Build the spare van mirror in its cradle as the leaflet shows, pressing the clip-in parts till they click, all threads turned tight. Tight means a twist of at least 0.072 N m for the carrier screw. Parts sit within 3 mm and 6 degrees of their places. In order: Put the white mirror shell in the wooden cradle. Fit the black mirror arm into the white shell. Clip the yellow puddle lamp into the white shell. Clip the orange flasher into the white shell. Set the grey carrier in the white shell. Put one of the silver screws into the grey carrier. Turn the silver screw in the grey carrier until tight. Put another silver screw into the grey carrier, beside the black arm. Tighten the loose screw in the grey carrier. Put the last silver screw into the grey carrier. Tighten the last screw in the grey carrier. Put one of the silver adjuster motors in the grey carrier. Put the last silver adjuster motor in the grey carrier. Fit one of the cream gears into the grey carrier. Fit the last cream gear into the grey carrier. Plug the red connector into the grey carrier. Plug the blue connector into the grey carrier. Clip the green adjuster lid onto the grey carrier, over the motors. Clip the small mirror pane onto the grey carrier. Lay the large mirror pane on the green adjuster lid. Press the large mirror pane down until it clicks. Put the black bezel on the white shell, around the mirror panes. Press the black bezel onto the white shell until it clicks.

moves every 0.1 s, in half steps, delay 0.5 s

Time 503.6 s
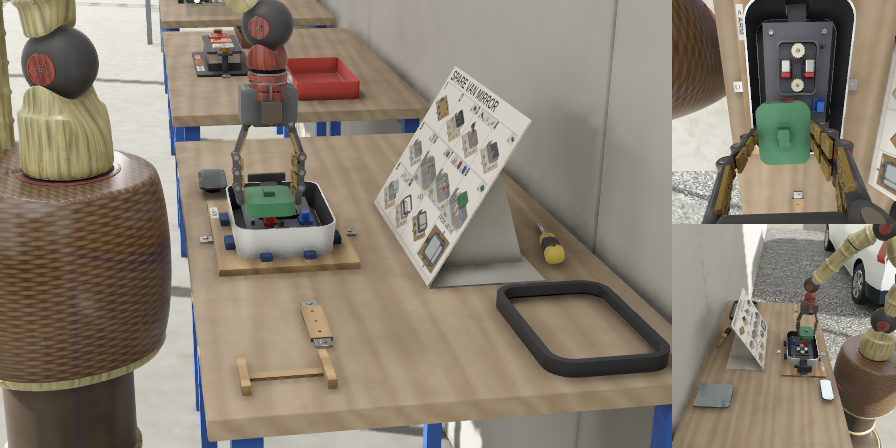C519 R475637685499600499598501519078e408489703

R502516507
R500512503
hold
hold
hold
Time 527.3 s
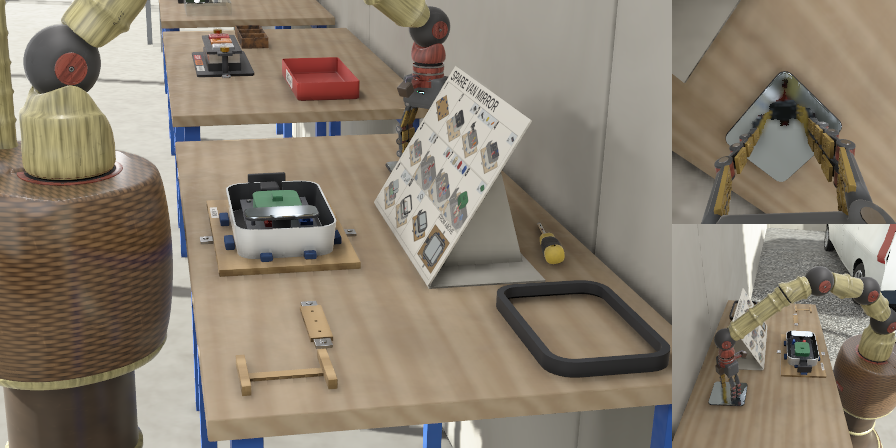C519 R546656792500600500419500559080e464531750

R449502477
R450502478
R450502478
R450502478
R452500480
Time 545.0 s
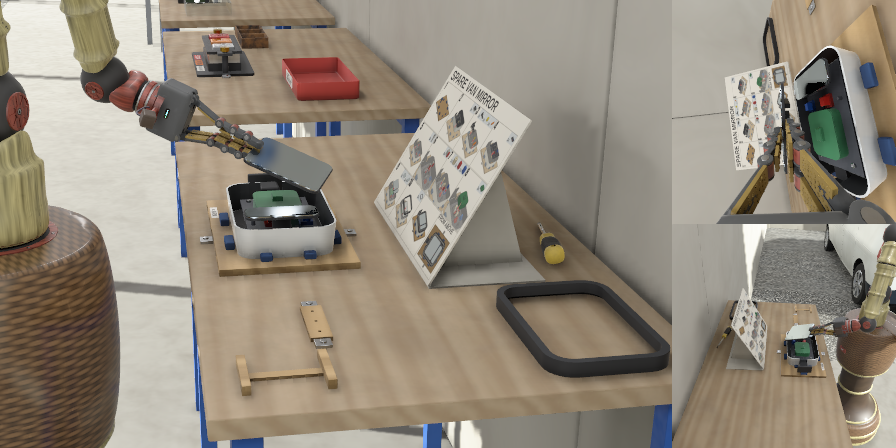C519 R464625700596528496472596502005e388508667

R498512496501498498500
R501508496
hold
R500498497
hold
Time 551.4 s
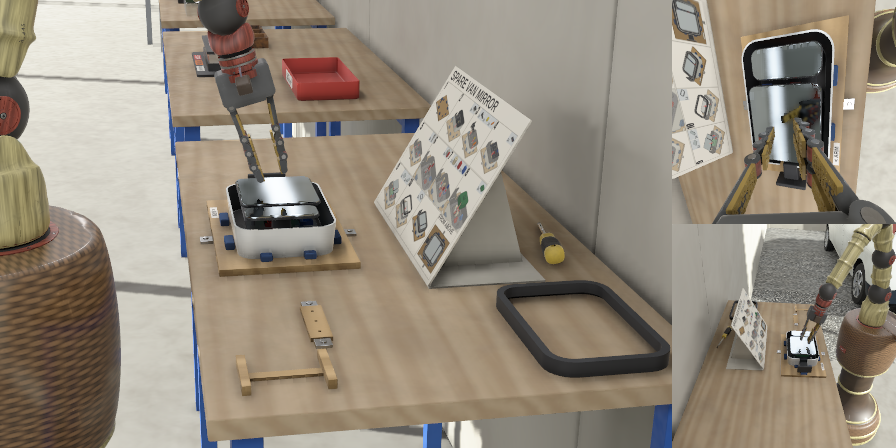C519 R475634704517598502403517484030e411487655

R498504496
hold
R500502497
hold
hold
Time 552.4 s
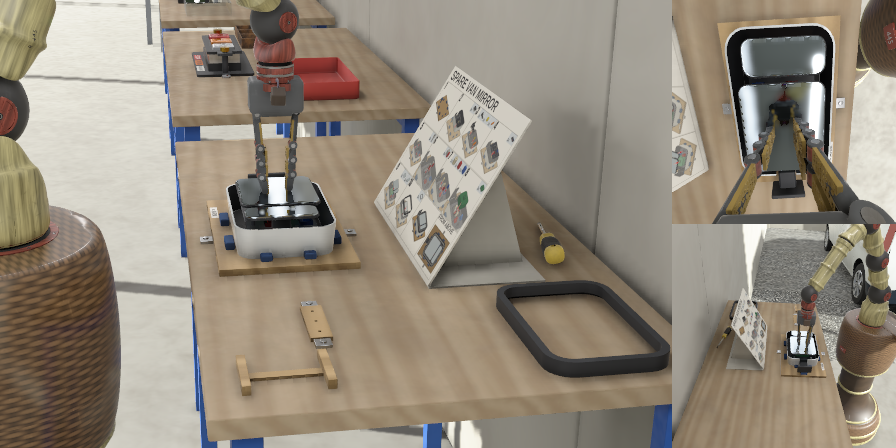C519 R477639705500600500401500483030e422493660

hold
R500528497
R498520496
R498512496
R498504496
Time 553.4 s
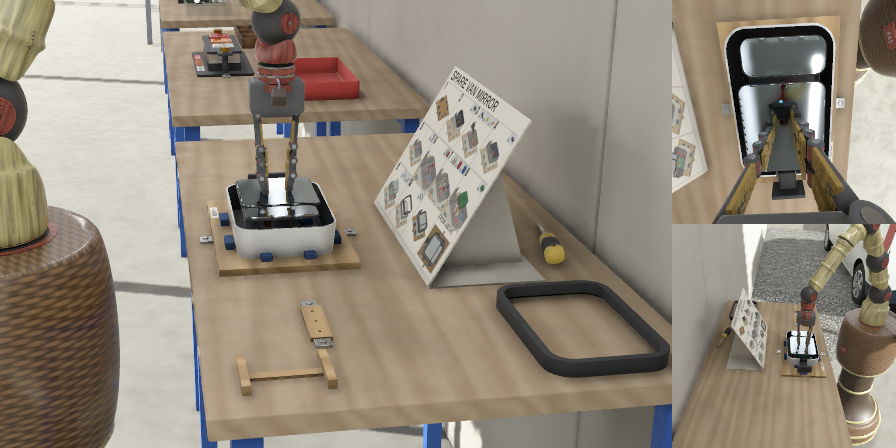C519 R477640705499600500401499484030e422493661

R522468466
R537470439
R552476418
R561482407
R565484406
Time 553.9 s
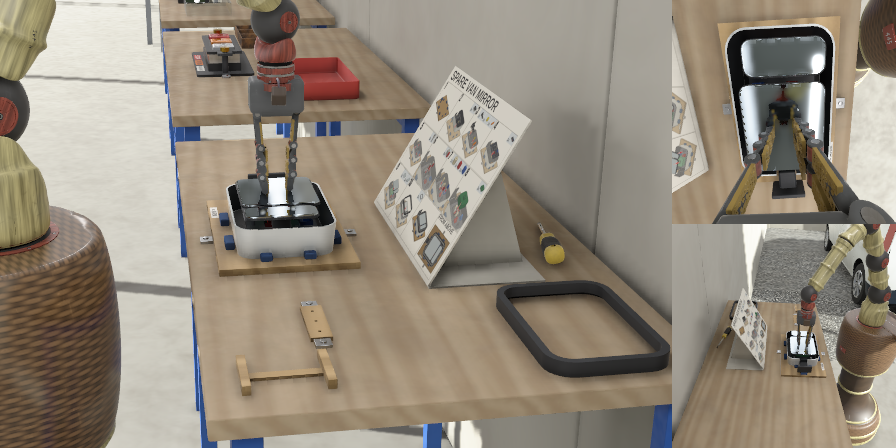C519 R477638704500600500401500483030e421492659

R565482406498498499500
R565482406
R565482406
R567484407
R571484411
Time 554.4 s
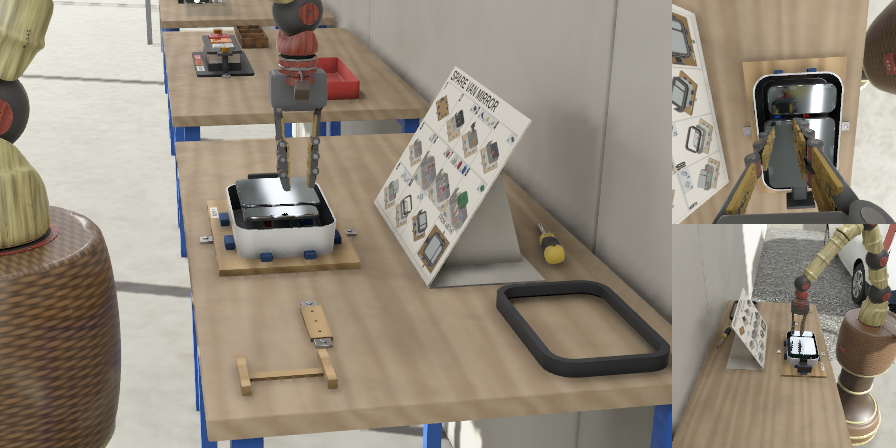C519 R490633685499600501401500484030e424490649

R577484416
R582484420
R587482427
R590484429
R590492432498500499500
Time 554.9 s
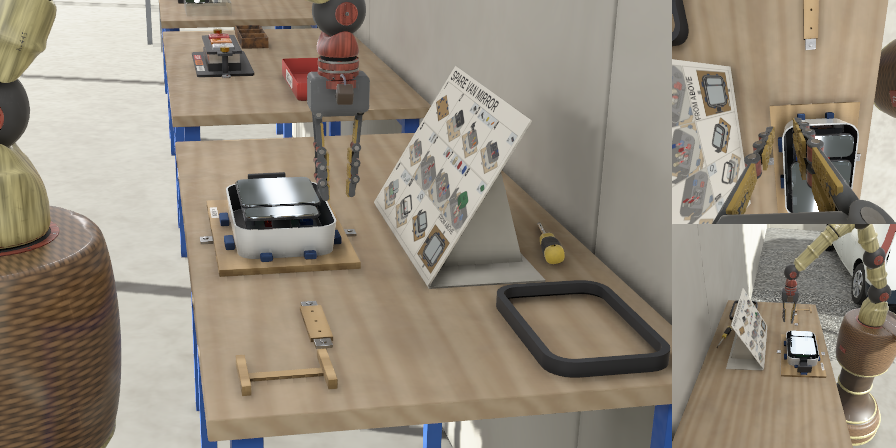C519 R507629662500600501402500483030e430491639

R589504434
R587520435
R585532438
R581544440
R578552443
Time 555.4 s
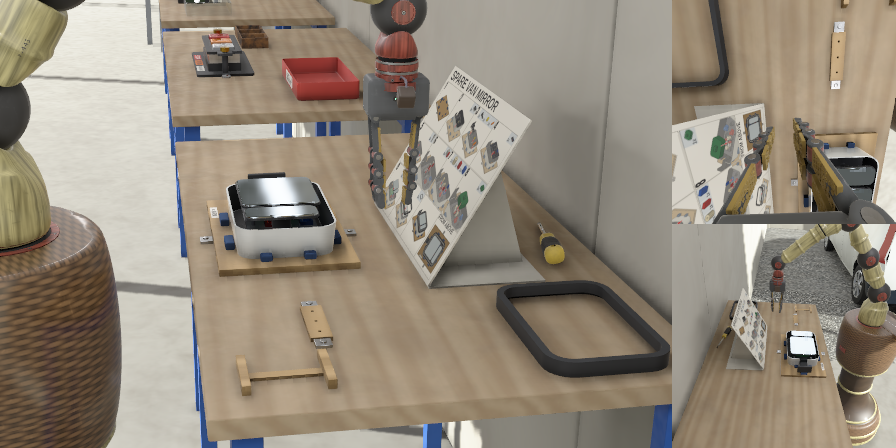C519 R530626643499600501402499483030e443498632

R574556445
R571554448
R558546457
R543536468
R523528483
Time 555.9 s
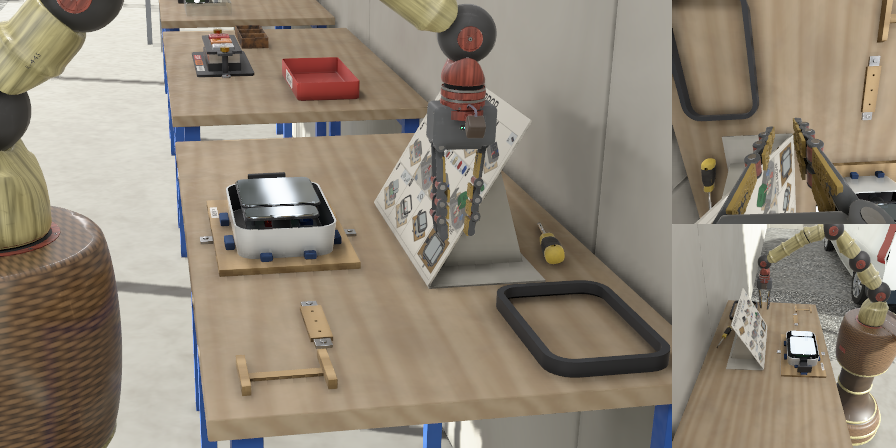C519 R554637625499600501402499482030e461513625

R508522494
R500516500
R499508502
R499502502
R497498500500498500500
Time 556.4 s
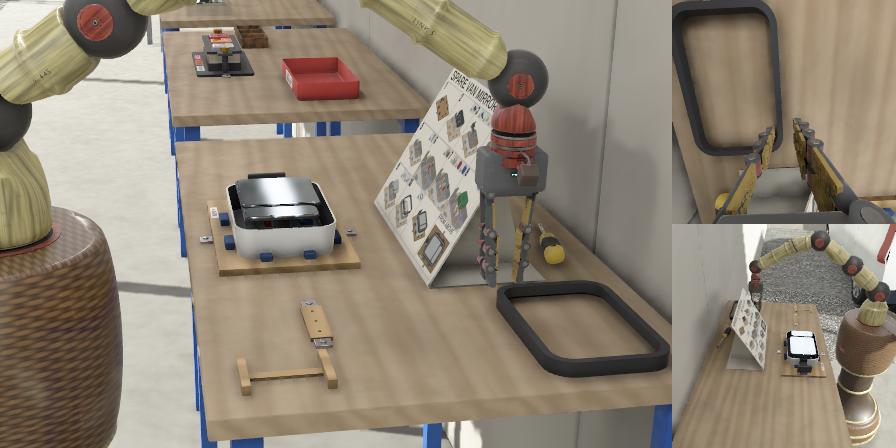C519 R566647616499600500402499482030e472528620

hold
R497496500
hold
hold
R497496503
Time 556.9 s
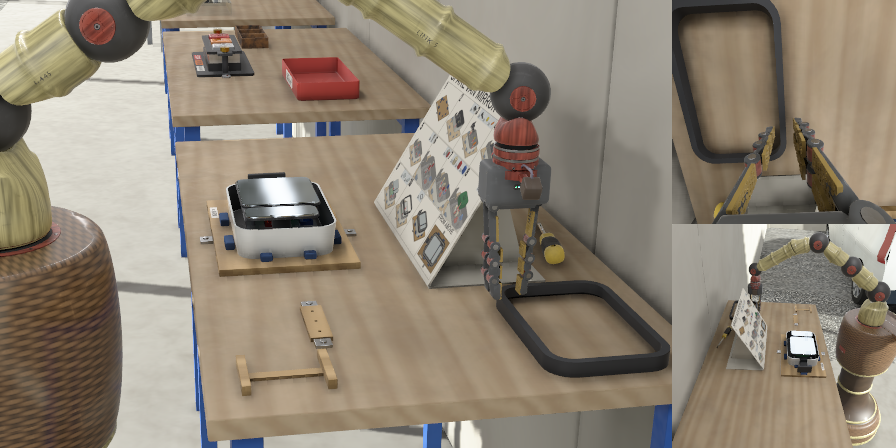C519 R566650616500600500402500482030e473530620

R496496505
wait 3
R497508503
R499522504500502497500
R499532504
R499526502
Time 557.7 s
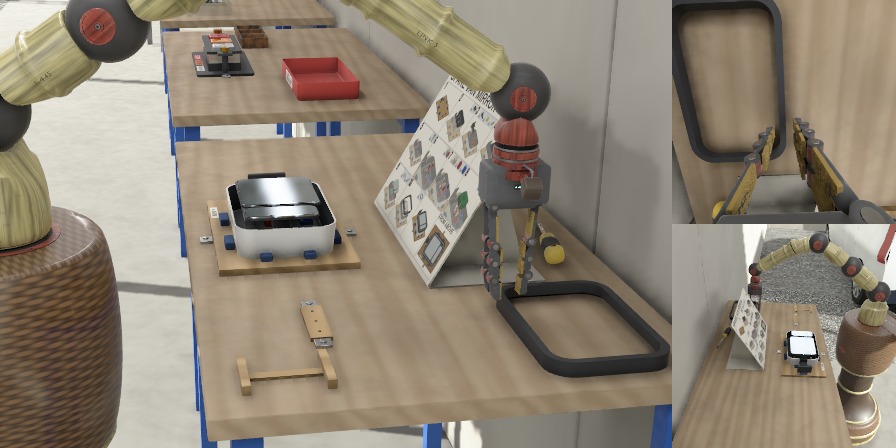C519 R566650616499600500402499482030e473530620

R497514500
hold
hold
R496496502500500500470
hold
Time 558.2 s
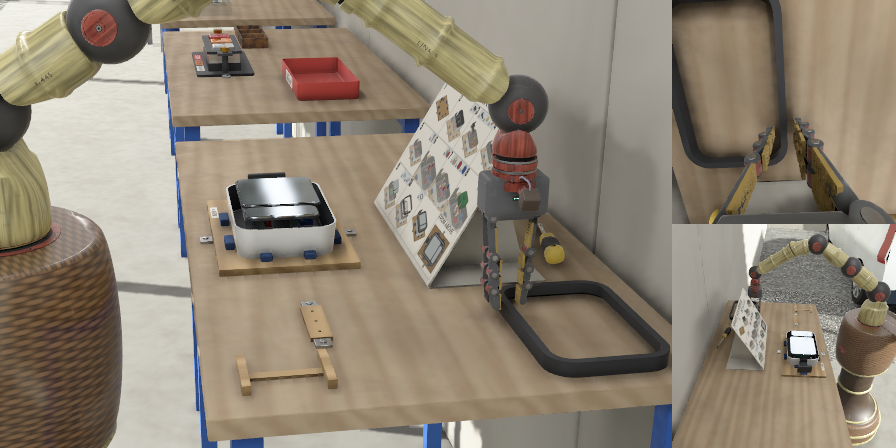C519 R566656617500600500402500483030e475533620

hold
hold
hold
hold
hold
hold
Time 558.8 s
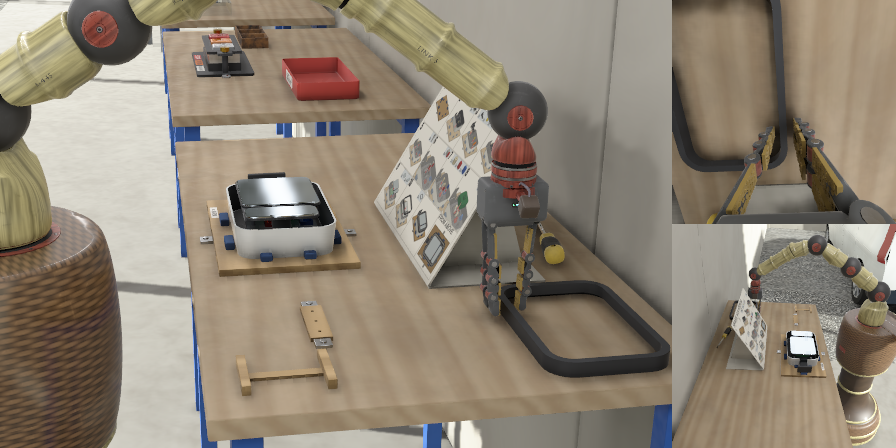C519 R566657617500600500402500483030e475533620

hold
hold
hold
hold
hold
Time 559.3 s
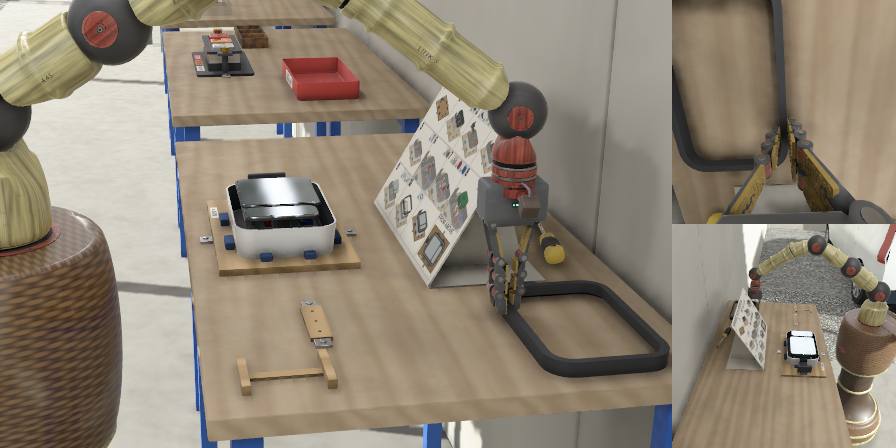C519 R566657617500600500402500482011e475533620

hold
R497482500
R497466500
R496438499
R487418500498506499500
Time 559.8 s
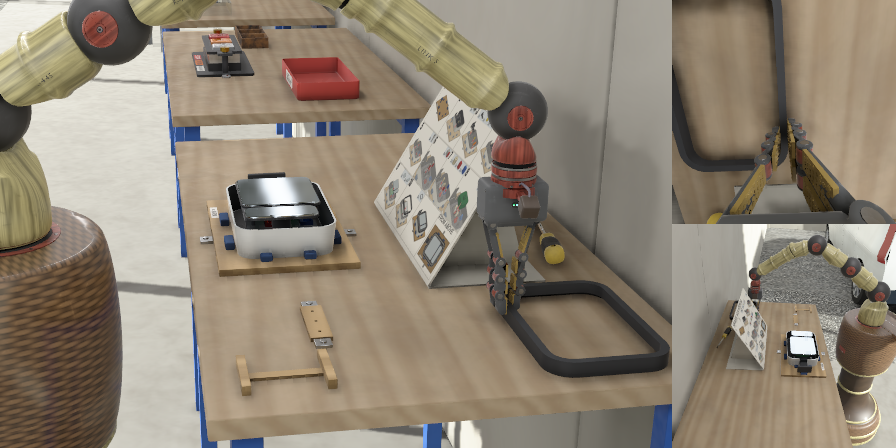C519 R566657617500600500402500483010e475533620

R473410498498520499500
R454420498500536500500
R440448496500546500500
R433472495500554500500
R427492496500556500500
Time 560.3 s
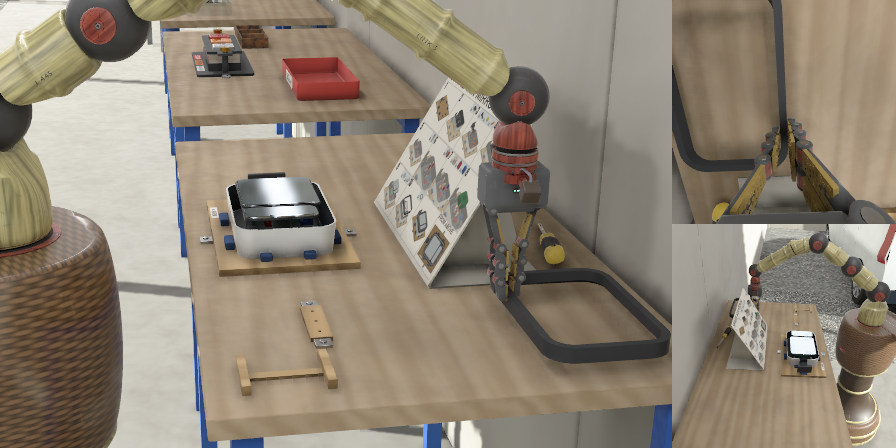C519 R566647617500600500401500484010e471527620

R429494494500556500500
R427494496499556502500
R429494497499556502500
R434494504498556499500
R437496509498556499500
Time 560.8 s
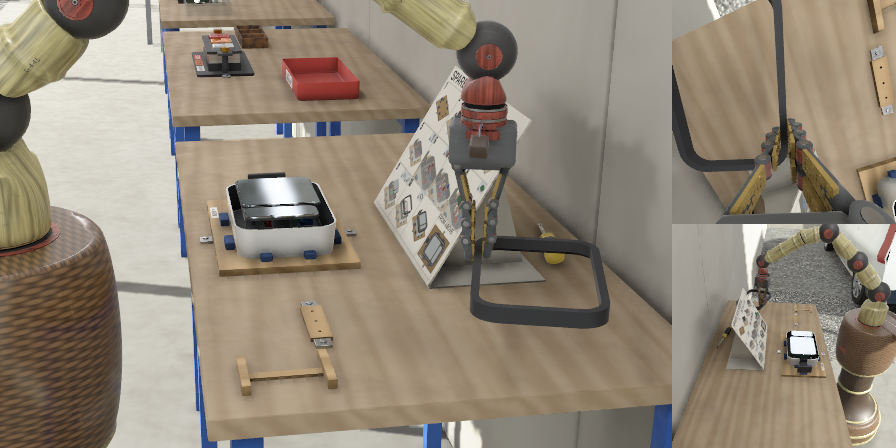C519 R550636616501600500404501529010e460513620

R445494521499556502500
R453494531499556502500
R462496544499556502500
R466496555500556500500
R472494560500556500500
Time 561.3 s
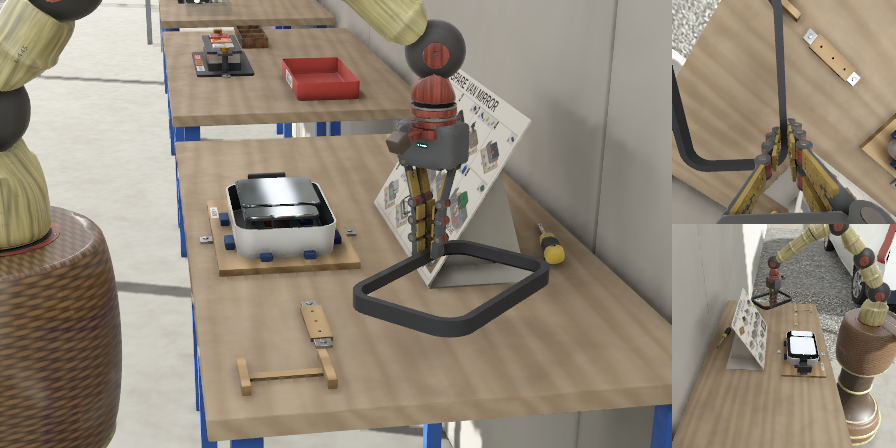C519 R534635616501600499427502569010e449503621

R472494563500556500500
R472496563499556502500
R474496564499556502500
R472496566499556502500
R472494566500556500500
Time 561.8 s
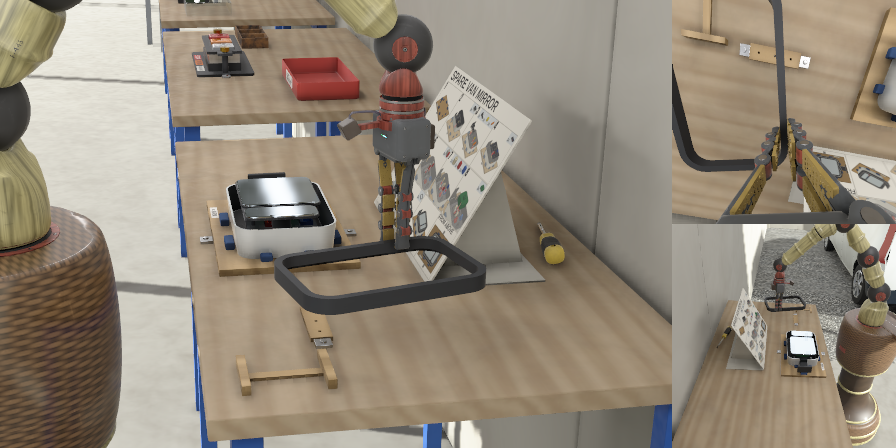C519 R525635627500600498470502595010e443499626

R474492564500556500500
R474492564500558500500
R474492564499558502500
R474492564499556502500
R475490566502556501500
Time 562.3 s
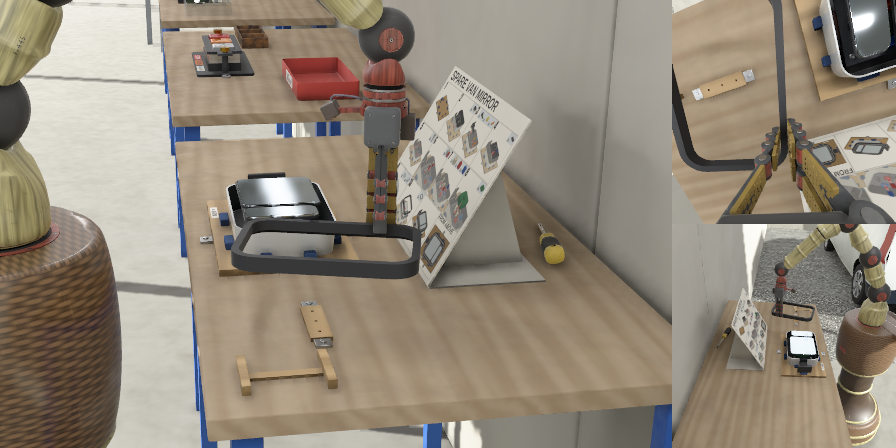C519 R518635646499600498524503597010e440498634

R474492564502556501500
R474492564502556501500
R474492564500556500500
R475490566502556501500
R475492563500554503500
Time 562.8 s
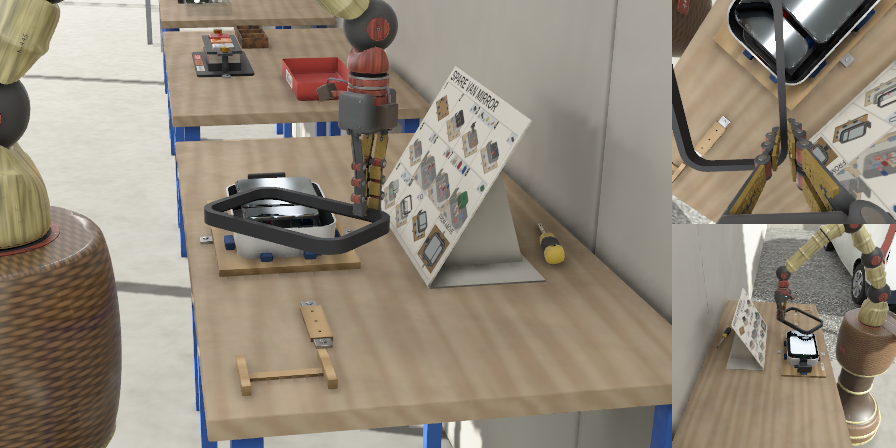C519 R513634662497600498569503572010e437497641

R478502553500548503500
R483514541502538501500
R489520522502522501500
R495520509502510501500
R498514499
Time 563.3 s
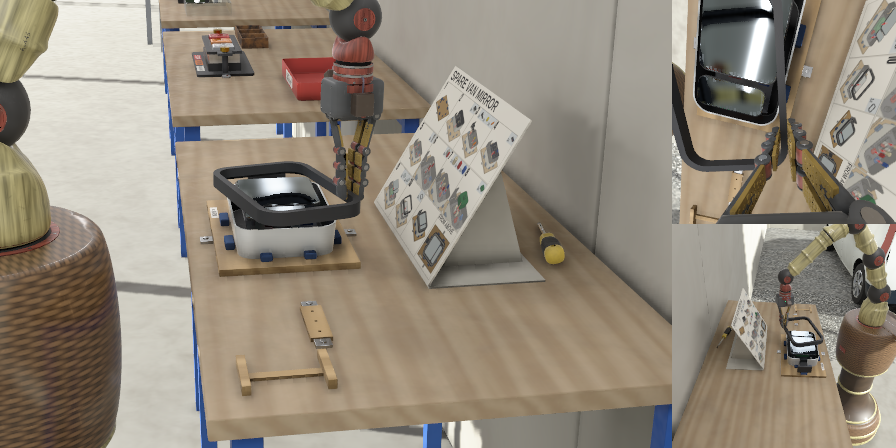C519 R507633677497600499593504535010e434496647

R500508497
hold
R498498499
hold
hold
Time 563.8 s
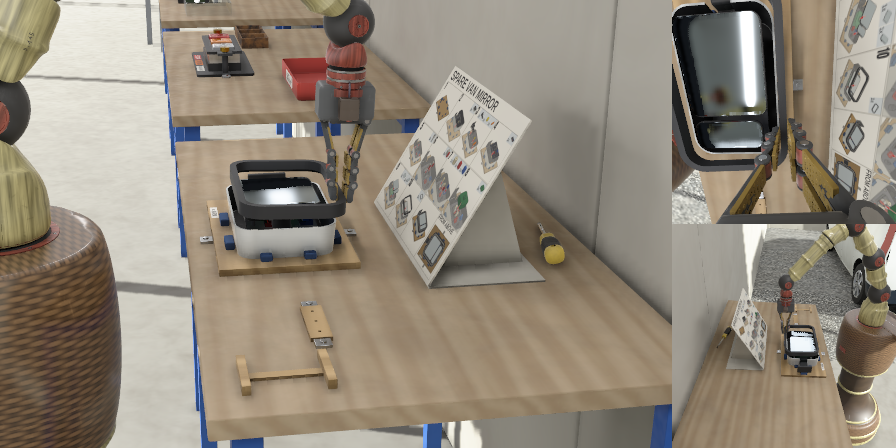C519 R505638684496600500598504517010e436498651

hold
hold
R498496496
hold
hold
R500498497
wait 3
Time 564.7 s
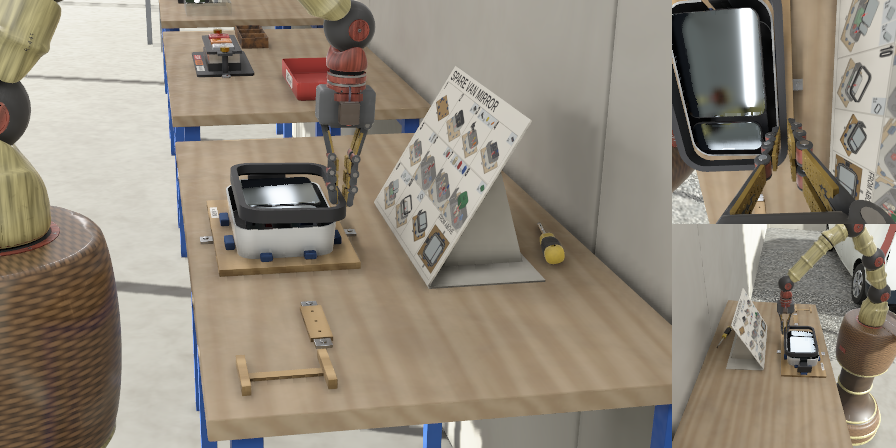C519 R505638683496600500598504517010e436499651

hold
hold
hold
R496500499
R493506499502500501500
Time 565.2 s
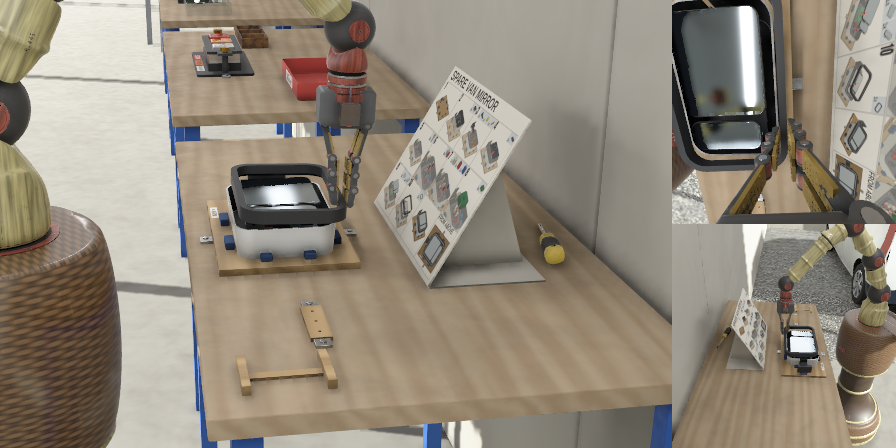C519 R505639683496600500598504517010e437499651

R491510498
R493510496
R493504496
hold
R496496502
R498496506
R498496509
R498496506
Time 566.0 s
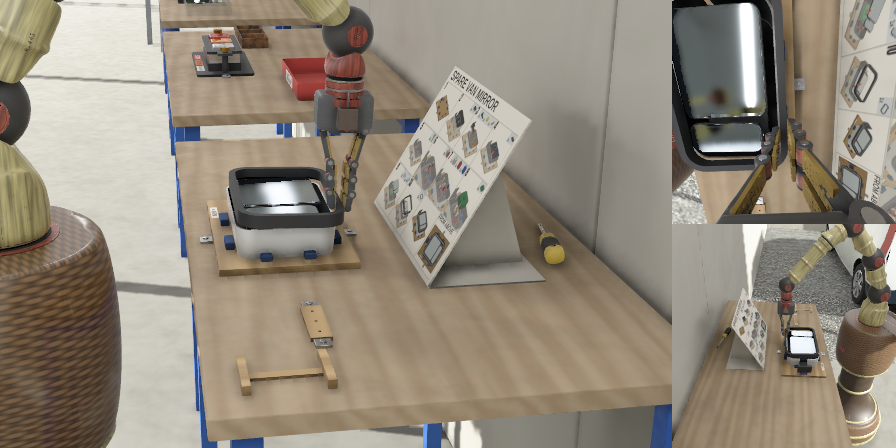C519 R504641683495600501598504517010e437499651

R497498503500498500500
R496498502
R492498501500500500500
R489498498
R484496497
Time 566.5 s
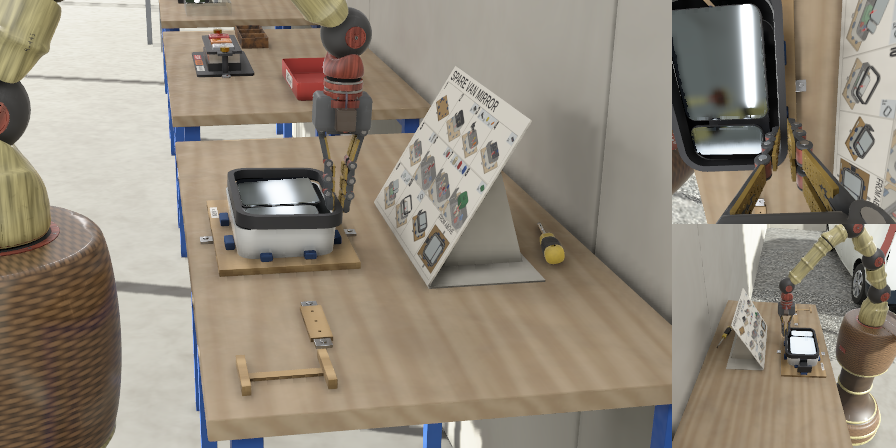C519 R504641684495600500598504517010e437499652

R485496495
R490496497501500498500
R493498496500500497500
R493498496501500496500
R493498496501500496500
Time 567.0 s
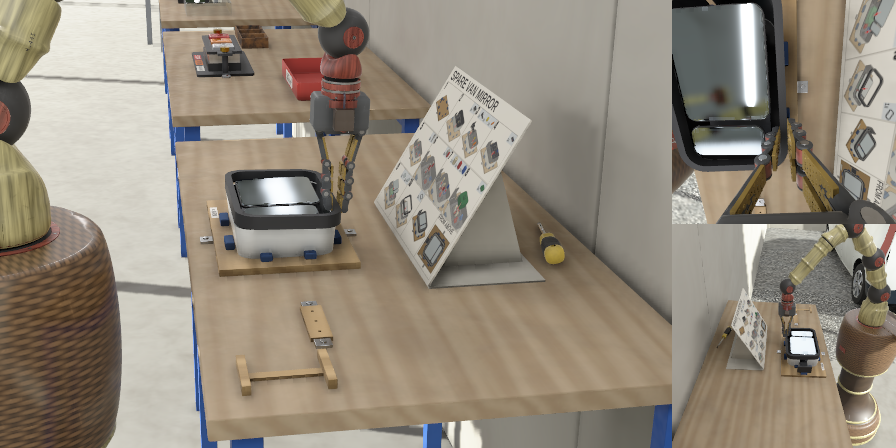C519 R502641684496600499598504518010e436499652

R494498498501502498500
hold
R497502497
R500502497
R501500498500498500500
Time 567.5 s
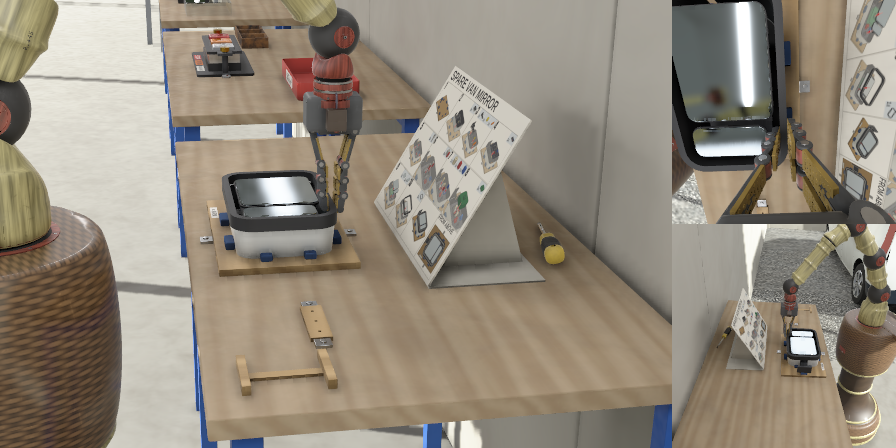C519 R501641684500600500598500517010e433497651

hold
R500496500
R498496499500498497500
hold
hold
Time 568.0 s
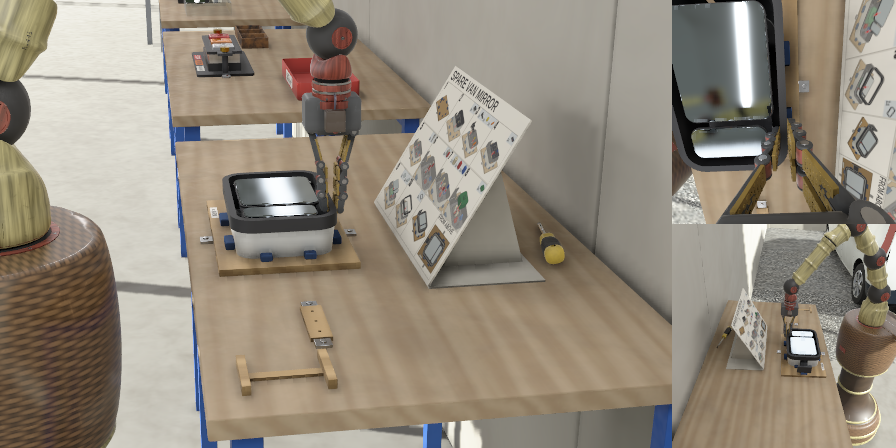C519 R501642684500600500598500517010e434498652

hold
R500498497501500498510
R500498497501500498506
hold
R498498499498498499500
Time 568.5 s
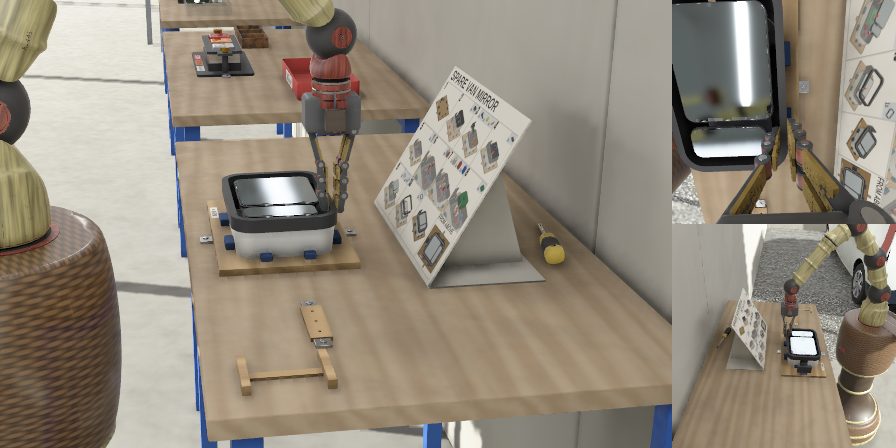C519 R501642684500600500598500518010e434498652

hold
hold
hold
hold
hold
hold
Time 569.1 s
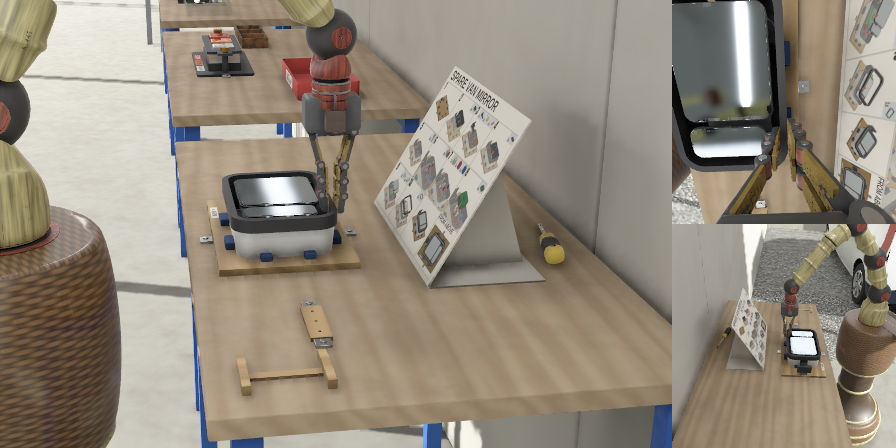C519 R501642684500600500598500518010e434498652

hold
hold
R498486499
R497476497500502500540
R483468496497502503540
R464468496496504507540
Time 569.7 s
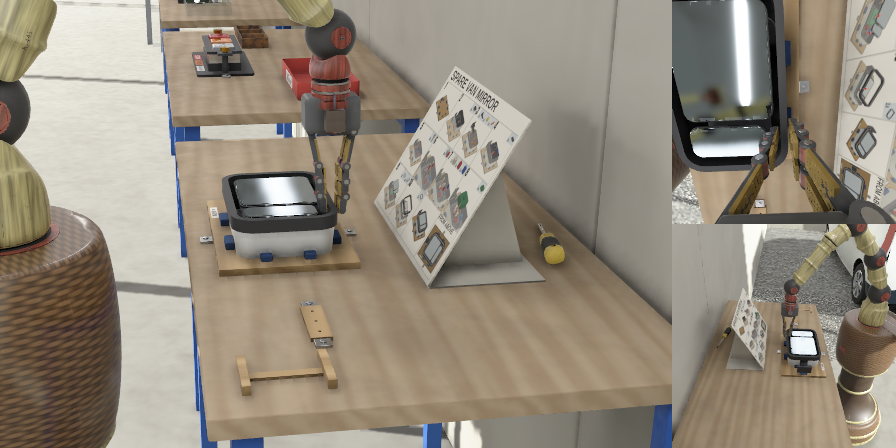C519 R501642684501600500598499519016e434498652

R446474496494506510540
R434486494491508513540
R430494493490510515540
R434494494490510515540
R447494494492506512540
R466494494495504509540
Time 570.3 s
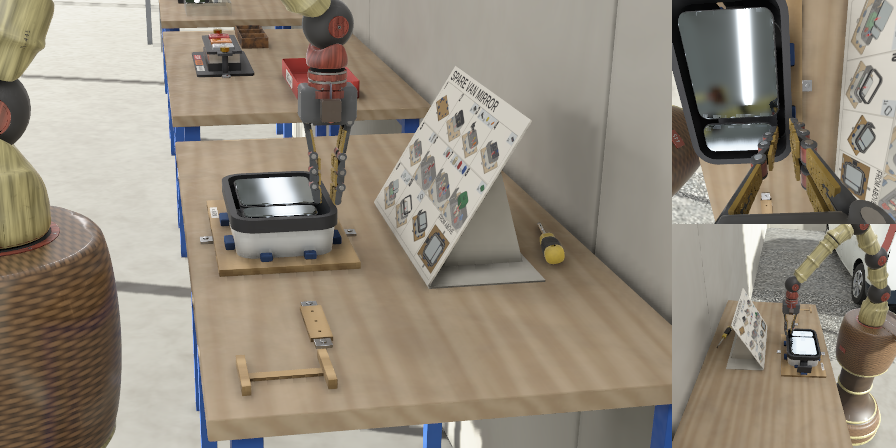C519 R497636684498600498599502517025e429494650

R484494494498502506540
R494496498500502503540
R500498497500500500540
R500498497500500500540
R498496499500500500532
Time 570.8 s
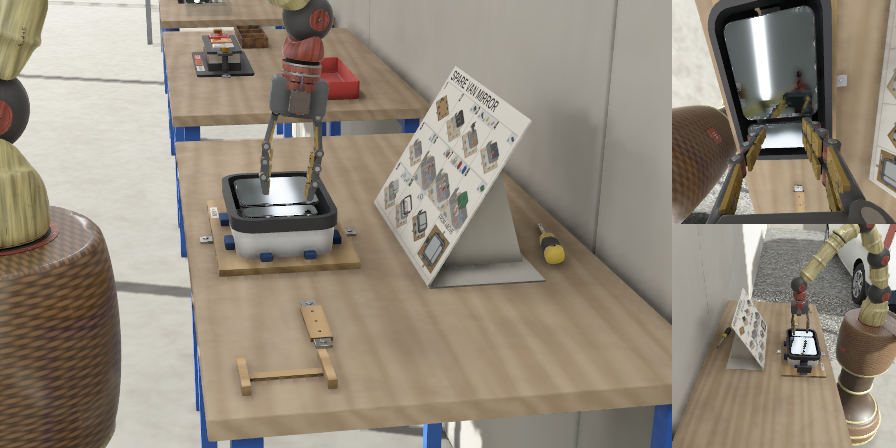C519 R481635683487599491599514509069e425493652

R498496499
hold
hold
hold
hold
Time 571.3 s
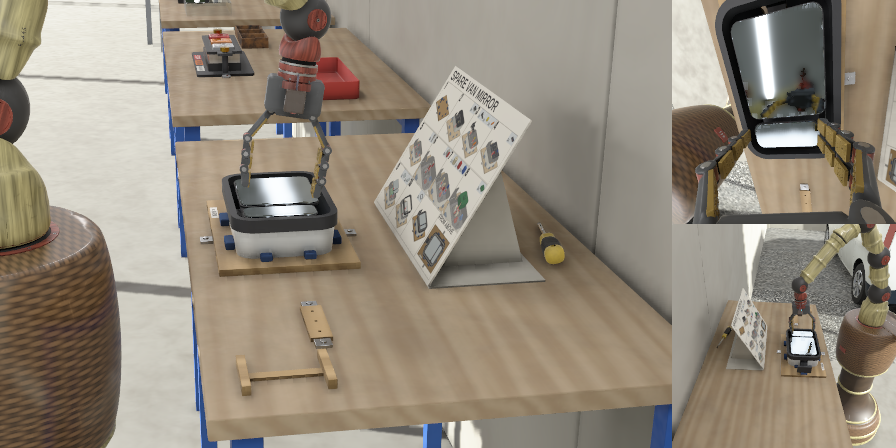C519 R480635683485598490598516508113e425493652

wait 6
R498508496
R500520494
R498528493
R497530495
R494526495
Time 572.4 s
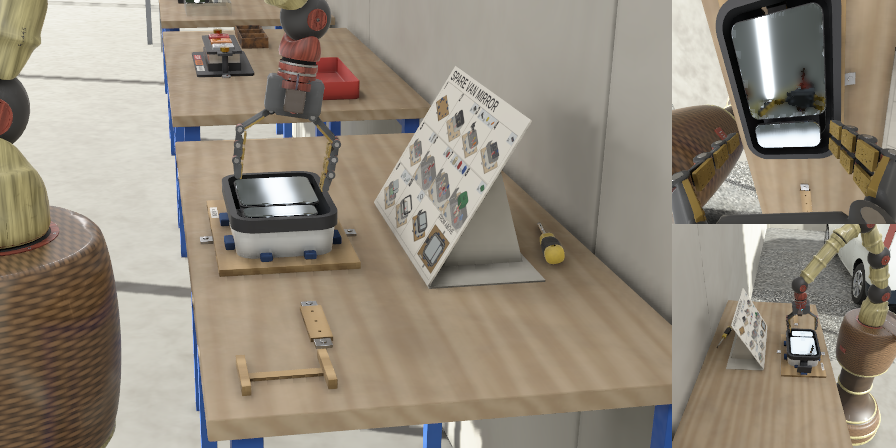C519 R480635683485598490598516508132e425493652

R494520495
R495510496
R497506497
hold
hold
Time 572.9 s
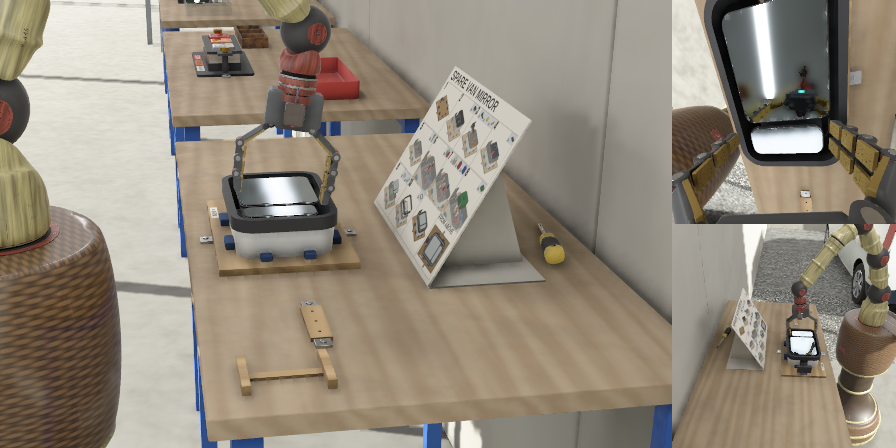C519 R480642682485598490598516508132e429496654

hold
R498506496
R497516495
R494528495
R495534496
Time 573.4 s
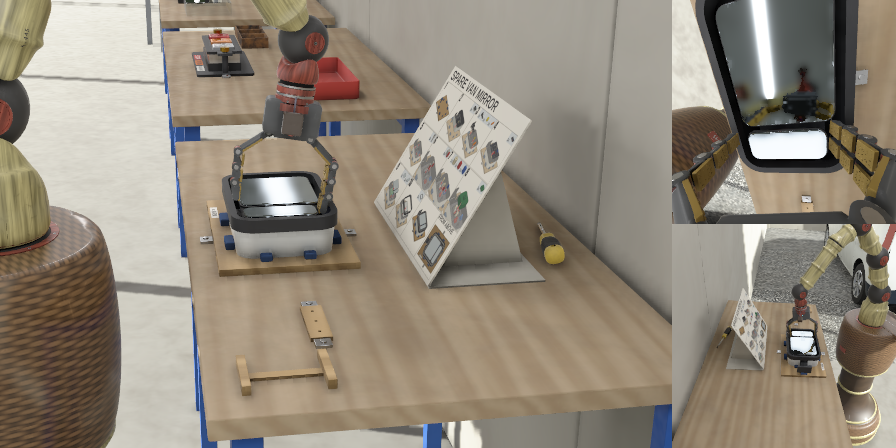C519 R479644682485598490598516508131e429496654

R495534496
R498540496
hold
hold
R504522495
R505506497
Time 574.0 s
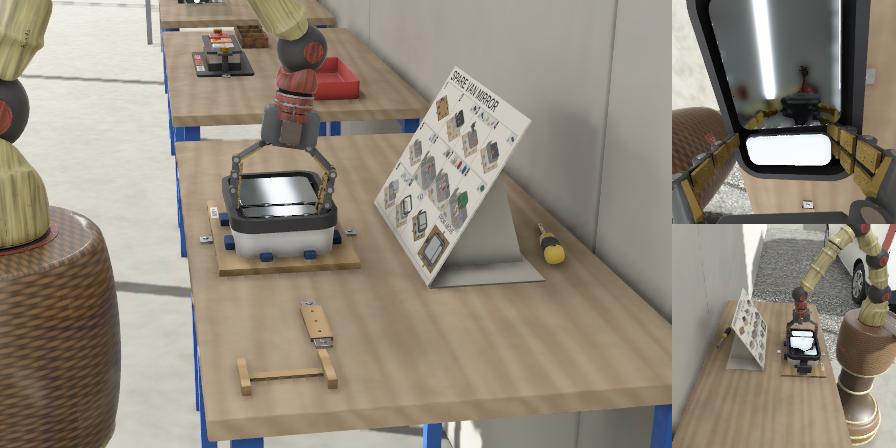C519 R478648681484598490598517508132e433499656

R507484498
R510458501
R507440501
R506434502501500490500
R507444501
